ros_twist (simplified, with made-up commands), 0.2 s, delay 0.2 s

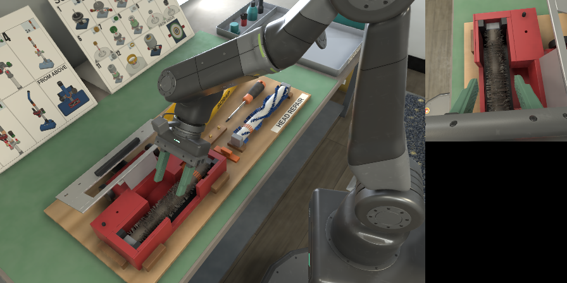R 503 15 976, 25 52 -82, 90 -44 0, 55. Base. Camera 306 434 1600, 15 -66 -74, -98 -19 -3

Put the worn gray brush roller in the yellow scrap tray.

twist: {linear: {x: 0.000, y: 0.003, z: -0.090}, angular: {x: 0.00, y: 0.00, z: 0.00}}
gripper: {position: 0.055}
cmd_vel: {linear: {x: 0.000, y: 0.000}, angular: {z: 0.00}}
